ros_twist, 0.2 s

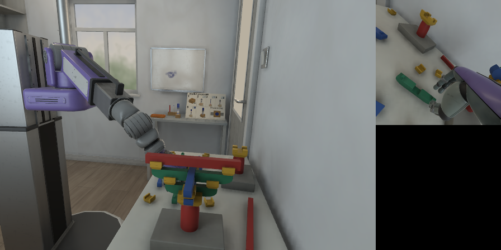R 538 -397 806, 0 0 -100, 99 -14 0, 26, tips 15 27 122, 24 68 123, 7 68 123, -9 32 78, -18 32 70. Base. Camera 539 -983 1149, 5 97 -23, 100 -5 4

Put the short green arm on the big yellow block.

twist: {linear: {x: 0.000, y: -0.001, z: -0.063}, angular: {x: 0.01, y: 0.02, z: 0.02}}
gripper: {position: 0.026}
thumb: {thumb_x: 0.000, thumb_y: 0.000, thumb_z: 0.000}
index: {index_x: 0.000, index_y: 0.000, index_z: 0.000}
middle: {middle_x: 0.000, middle_y: 0.000, middle_z: 0.000}
ring: {ring_x: 0.000, ring_y: 0.000, ring_z: 0.000}
little: {little_x: 0.000, little_y: 0.000, little_z: 0.000}
cmd_vel: {linear: {x: 0.000, y: 0.000}, angular: {z: 0.00}}
